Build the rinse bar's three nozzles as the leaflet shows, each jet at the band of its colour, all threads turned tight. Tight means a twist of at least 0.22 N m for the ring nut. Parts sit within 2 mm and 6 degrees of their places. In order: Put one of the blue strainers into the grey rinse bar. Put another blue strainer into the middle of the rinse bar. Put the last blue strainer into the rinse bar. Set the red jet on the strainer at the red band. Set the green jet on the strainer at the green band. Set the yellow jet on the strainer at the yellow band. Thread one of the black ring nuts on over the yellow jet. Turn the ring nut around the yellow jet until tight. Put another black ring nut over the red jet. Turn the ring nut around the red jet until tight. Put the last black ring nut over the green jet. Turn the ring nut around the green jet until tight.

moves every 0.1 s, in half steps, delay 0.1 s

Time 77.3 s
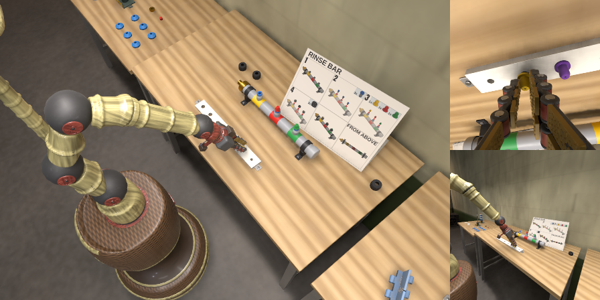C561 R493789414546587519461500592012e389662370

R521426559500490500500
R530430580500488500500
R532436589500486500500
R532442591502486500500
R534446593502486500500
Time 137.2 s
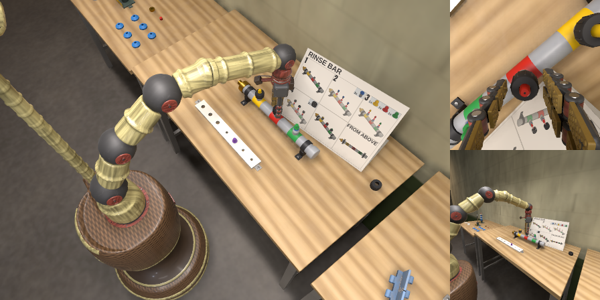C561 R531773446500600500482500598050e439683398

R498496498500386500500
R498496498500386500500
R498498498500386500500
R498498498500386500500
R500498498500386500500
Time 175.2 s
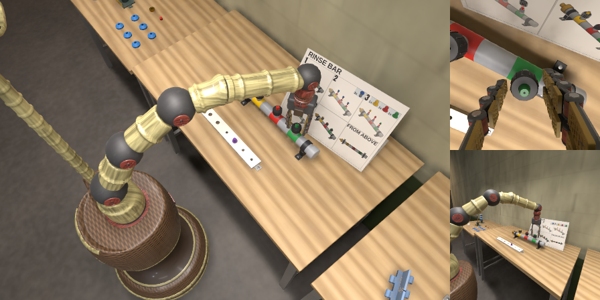C561 R547773424500600500598500483050e448688390

R496496501500386500500
R496496499500386500500
R498496498500386500500
R498496498500386500500
R498496500500386500500
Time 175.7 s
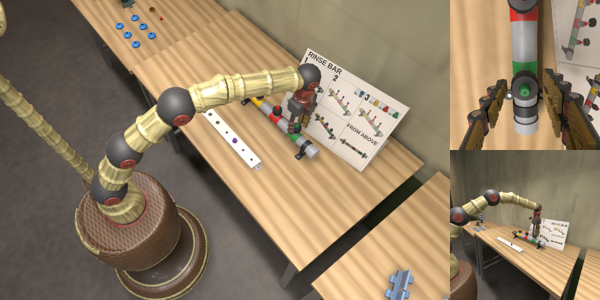C561 R547773424500600500572500569050e448688390

R498496500500386500500
R498496500500386500500
R496498499500386500500
R496498499500386500500
R498496500502386500500
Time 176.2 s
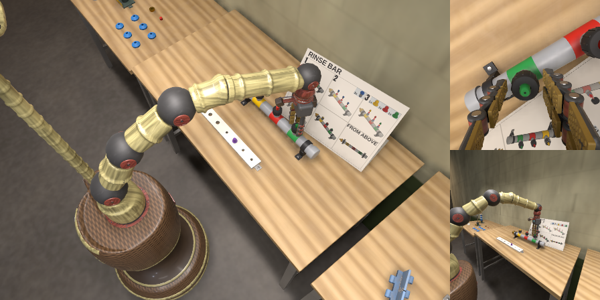C561 R547774424500600500466500594050e448688390

R498496500502386500500
R498496498500386498500
R498496498500386498500
R498496500500386500500
R498496500500386500500
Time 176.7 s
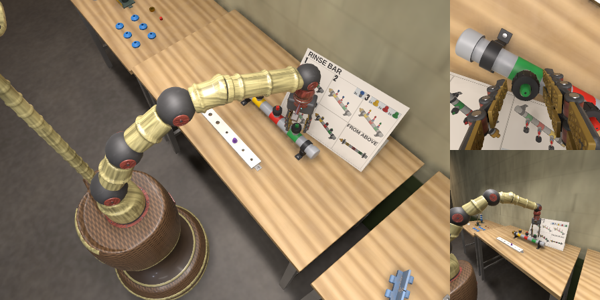C561 R547773424500600500402500518050e448688390

R498498500500386500500
R496496501500386498500
R496496499500386498500
R496496499500386500500
R498496498500386500500
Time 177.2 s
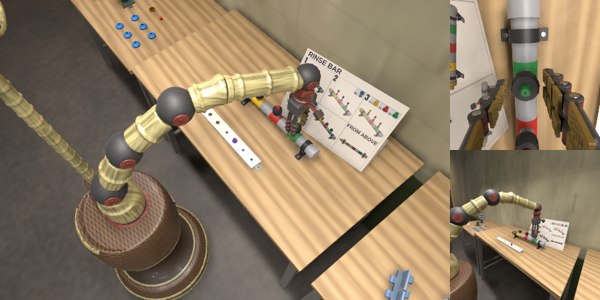C561 R547773424500600500435500424050e448688390

R498496500500410500500
R498496500500456500500
R496496501500488500500
hold
hold
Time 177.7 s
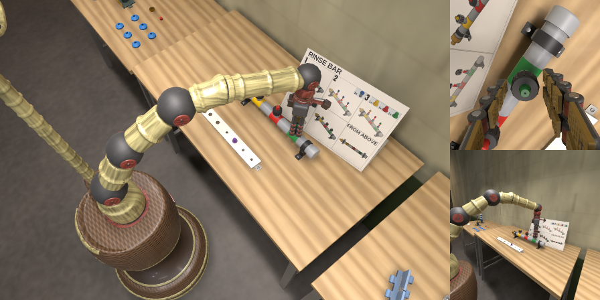C561 R547773424500600500471500404050e448688390

R498498498500502500475
hold
R498496500
hold
hold
hold
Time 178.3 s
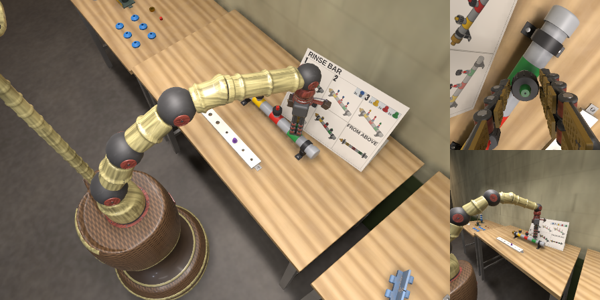C561 R547773424500600500470500405037e449688390

hold
hold
hold
hold
R498498498500524498500
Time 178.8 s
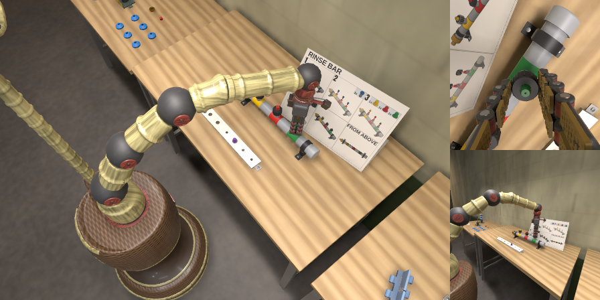C561 R547773424500600500470500405036e448688390

R498498498500568498500
R498498498500602500500
R498498498500614500500
R496498499500614500500
R496498499500614500500
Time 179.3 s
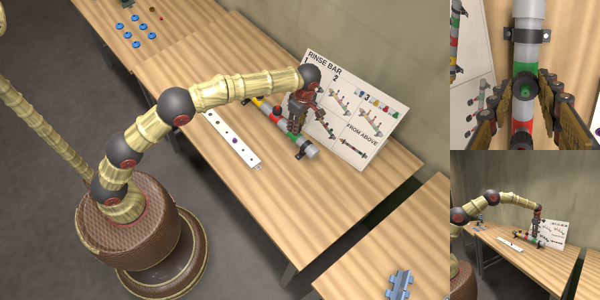C561 R547773424500600500419500441036e448688390

R496498501500614500500
R496498501500614500500
R496498501500614500500
R496498501500614500500
R498498500500614500500
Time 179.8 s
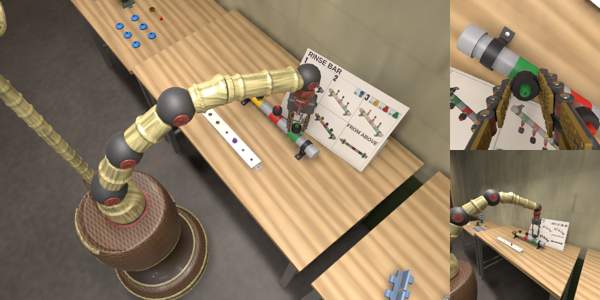C561 R547773424500600500408500540036e448688390

R498498500500616500500
R498498500500616500500
R498496500500614500500
R498496500500614500500
R498496500500614500500
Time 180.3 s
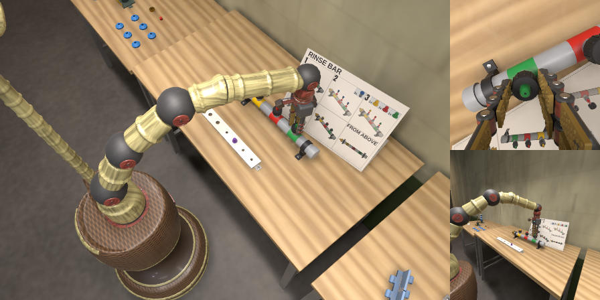C561 R547773424500600500489500599036e448688390

R498496500500614500500
R498496500500614500500
R498496500500614500500
R498496498500614500500
R498496498500614500500
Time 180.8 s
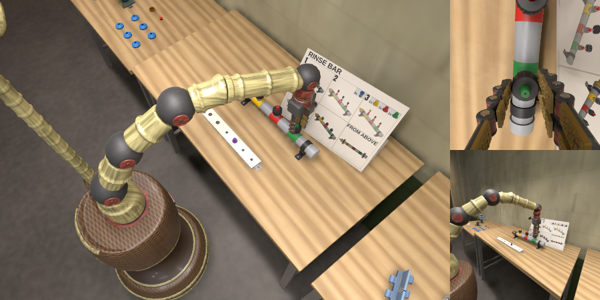C561 R547774424500600500586500551036e448687390

R498496498500614500500
R498496498500616500500
R498496498500616500500
R498496498500614500500
R498496498500614500500
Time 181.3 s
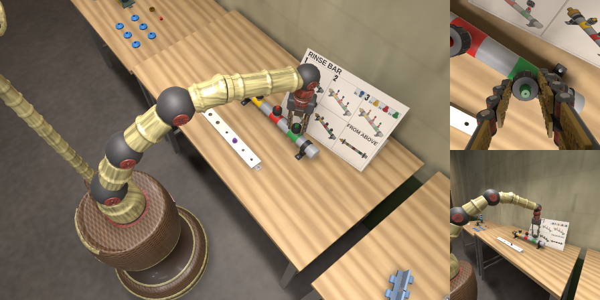C561 R547774424500600500592500460036e448687390

R498496498500590500514
R498496498500546500500
hold
hold
hold
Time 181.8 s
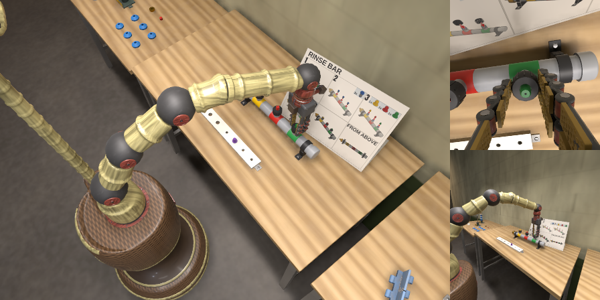C561 R547774424500600500552500414036e448688390

hold
hold
hold
R498496500500476500500
R498496498500432500500
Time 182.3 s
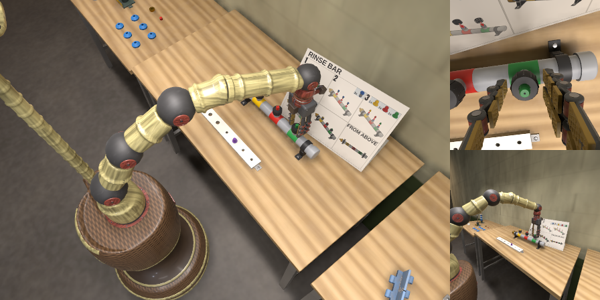C561 R547774424500600500552500415050e448688390

R496496499500400500500
R496498501500390500500
R498496500500390500500
R498496500500390500500
R498496498500390500500
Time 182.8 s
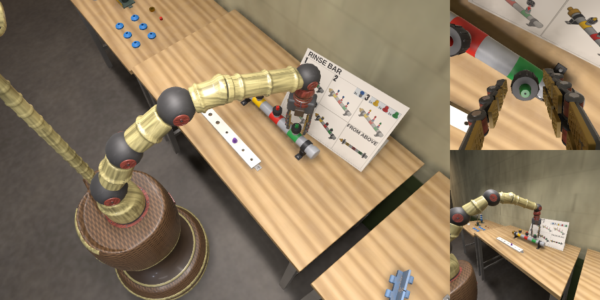C561 R547774424500600500599500490050e448688390

R496498499500390500500
R498496498500390500500
R498496500500388500500
R498496500500388500500
R496498501500390500500
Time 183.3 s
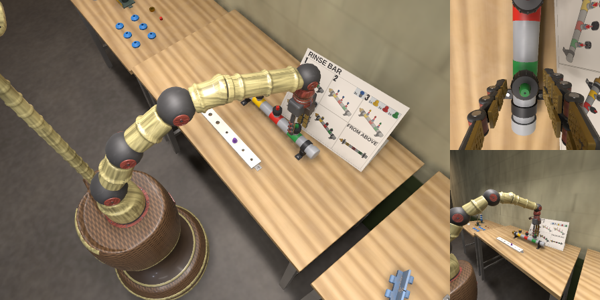C561 R547774424500600500561500579050e448688390

R496496499500390500500
R498496498500390500500
R498496498500390500500
R498498500500390500500
R498496500500388500500
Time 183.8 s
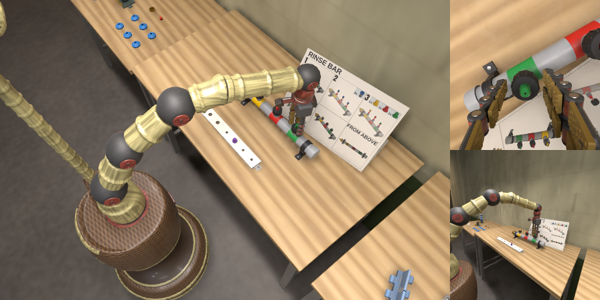C561 R547774424500600500475500597050e448688390

R498496500500388500500
R498496498500390500500
R496496499500390500500
R496496501500390498500
R498496500500390498500
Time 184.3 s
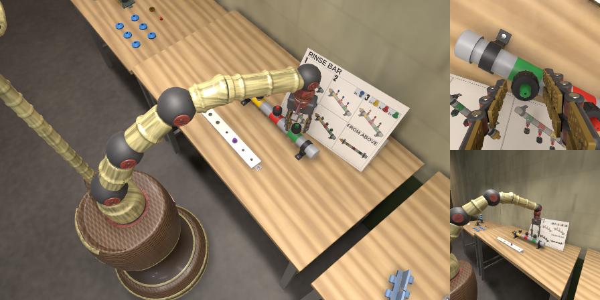C561 R547774424500600500404500530050e448688390

R498496500500390500500
R498496498500390500500
R498498498500390500500
R496496499500388500500
R496496501500412500500
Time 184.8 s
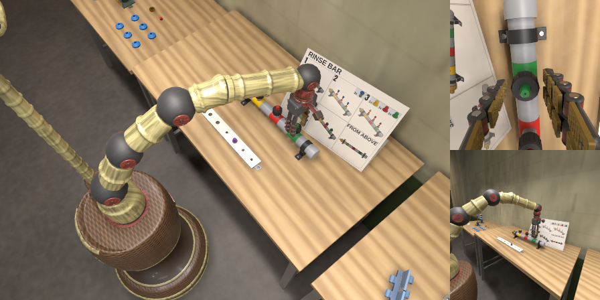C561 R547774424500600500431500428050e448688390

R498496500500456500500
hold
hold
hold
R496496501500502498475
hold
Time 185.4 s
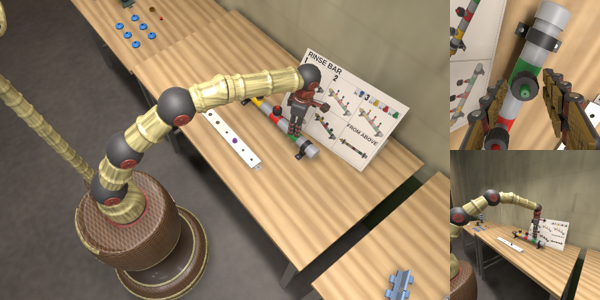C561 R547774424500600500455500411050e448688390

R496496501500500500500
R498496498
hold
hold
hold
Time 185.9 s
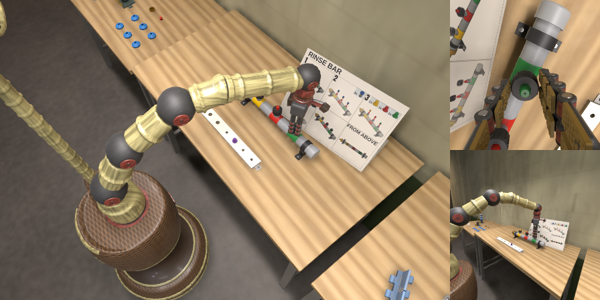C561 R547774424500600500455500411037e448688390

hold
hold
hold
R496496499500524500500
R496496499500564500500
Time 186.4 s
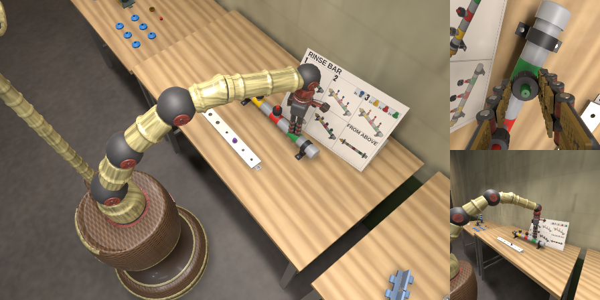C561 R547774424500600500454500411036e448688390

R496496499500594500500
R496496499500604500500
R496496499500606500500
R496496499500608500500
R496496499500608500500
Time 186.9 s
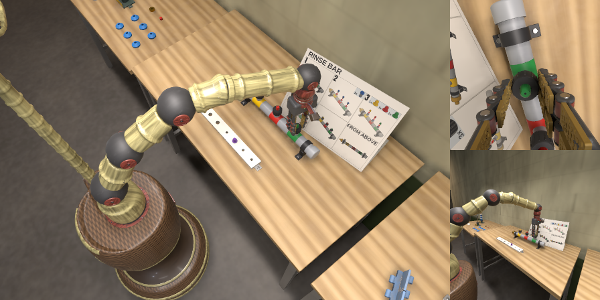C561 R547774424500600500403500477036e448688390

R496496499500608500500
R496496501500606500500
R496496501500606500500
R496496501500606500500
R498496500500606500500
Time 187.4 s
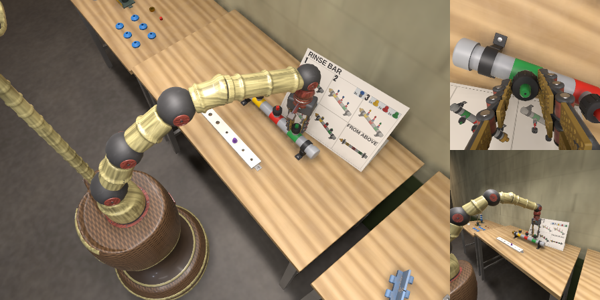C561 R547774424500600500426500567036e448688390

R498496500500606500500
R498496500500606500500
R498496500500606500500
R498496500500606500500
R498496500500606500500
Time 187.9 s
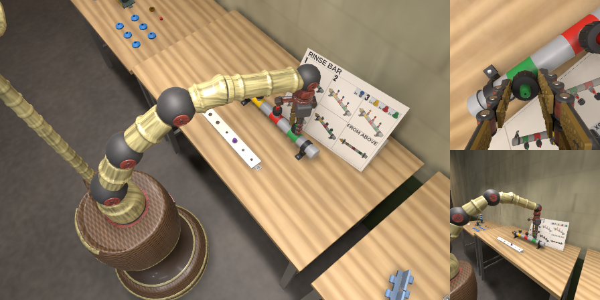C561 R547774424500600500514500599036e448688390

R498496500500606500500
R498496500500606500500
R498496500500606500500
R498496500500606500500
R498496498500606500500
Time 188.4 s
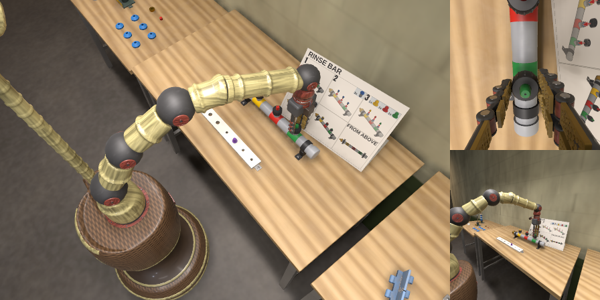C561 R547774424500600500585500553036e448688390

R498496498500606500500
R498496498500604500500
R498496498500604500500
R498496498500606500500
R498496498500586500500
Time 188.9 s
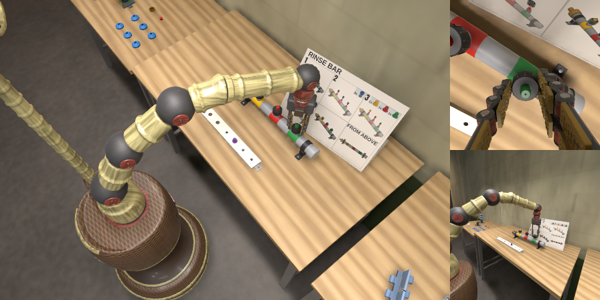C561 R547774424500600500589500454037e448687390

R498496498500546500500
hold
hold
R495496497500504500513
R495496497500504500500
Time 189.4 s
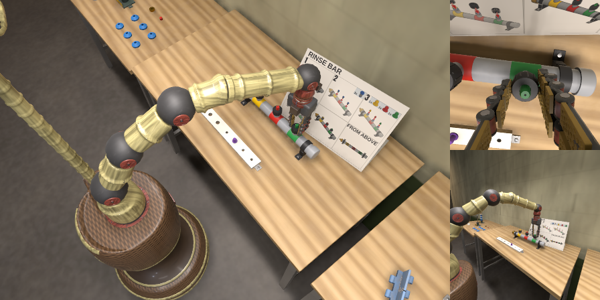C561 R547774424500600500572500431036e448687390

hold
hold
hold
hold
hold
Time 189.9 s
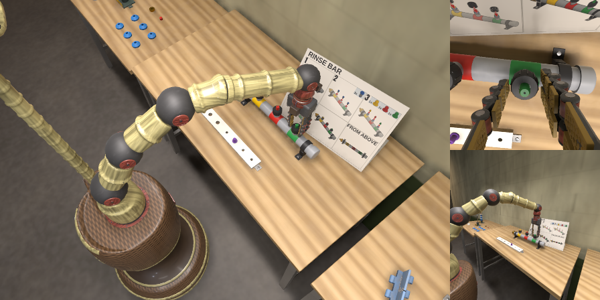C561 R547774424500600500571500430049e448687390

hold
R498494500
R498474500
R494450499500498498500
R478432494501484494500
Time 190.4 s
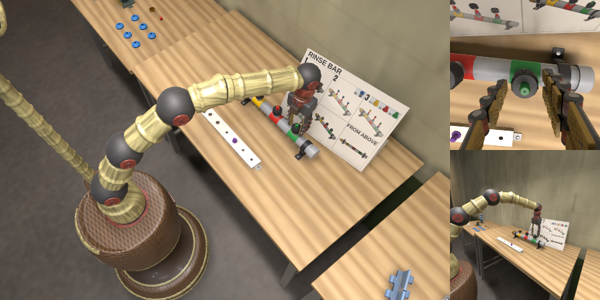C561 R547769424501600500571500430049e447686390

R458428487503472487500
R436436477506470480500
R420448472507474474500
R412456470506476472500
R410458470504476471500
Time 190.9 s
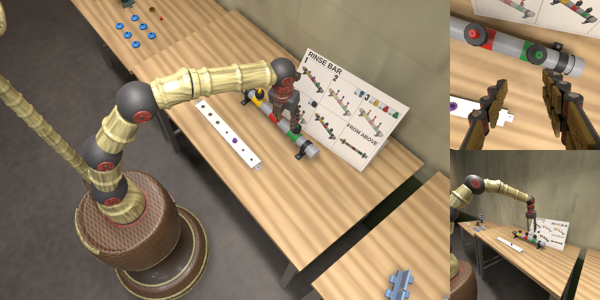C561 R533756419517598506584489447049e427671383

R416460471502474471500
R423462476498472474500
R442470480495470478500
R460480486493468485500
R482490492492478493500
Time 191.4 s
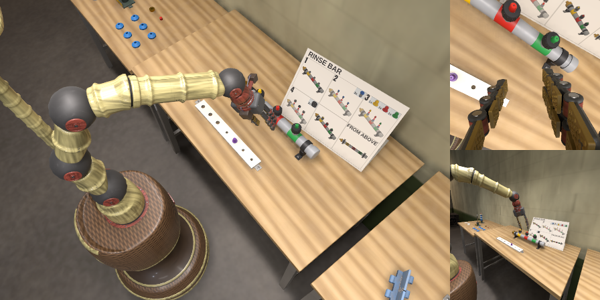C561 R513747412538591513590466473049e390659370

Re500478502
Re507480505
R498496498
Re504480501
hold
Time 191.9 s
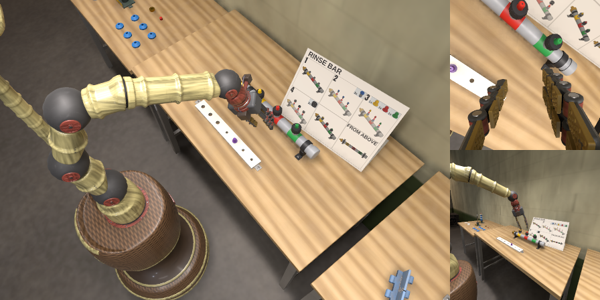C561 R512746412538591513591465477049e389659370

hold
hold
hold
hold
hold
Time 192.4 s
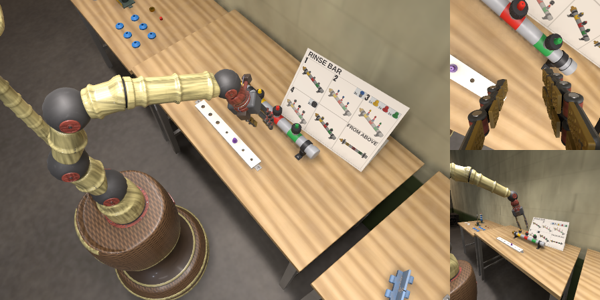C561 R512746412538592513591465477049e389659370

hold
hold
hold
hold
hold
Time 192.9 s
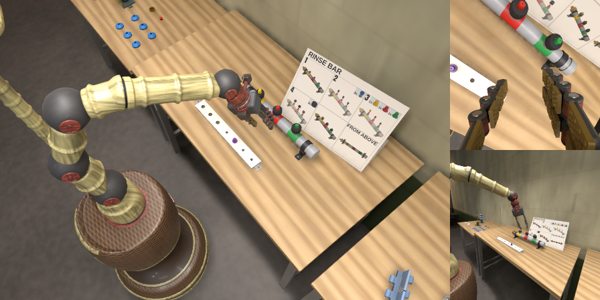C561 R512746412538592513591465477049e389659370

done
